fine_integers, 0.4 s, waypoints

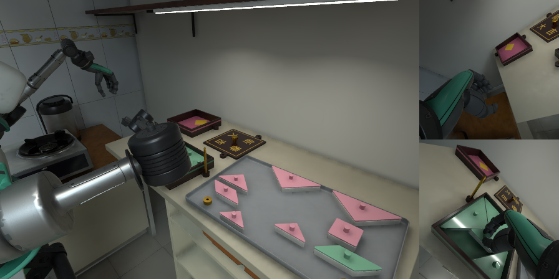R 564 47 53, 2 0 -100, 98 22 2, 6, tips 15 35 124, 23 56 126, 7 56 126, -10 42 57, -22 41 52. L 533 425 244, 1 -1 -100, -99 -16 -1, 36, tips 15 -22 125, 21 -72 126, 4 -73 125, -12 -73 122, -27 -75 109. Base. Camera 156 -640 529, 60 66 -46, 73 -68 -3
56356,4700,5349,19534,24388,208,611,1507,3481,12438,2332,5591,12557,679,5592,12562,-972,4153,5734,-2185,4098,5198,53303,42460,24445,-23967,20300,-172,3573,1499,-2151,12454,2088,-7186,12560,415,-7262,12496,-1236,-7263,12164,-2738,-7524,10912,0,0,0

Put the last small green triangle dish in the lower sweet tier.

56604,4664,4806,19532,24379,214,0,1543,4124,12276,2258,5247,12447,644,5281,12389,-988,4130,5762,-2141,4060,5218,53295,42467,24442,-23968,20301,-172,3581,1452,-2154,12442,2087,-7188,12563,417,-7268,12492,-1238,-7254,12166,-2732,-7508,10912,2,18,-4
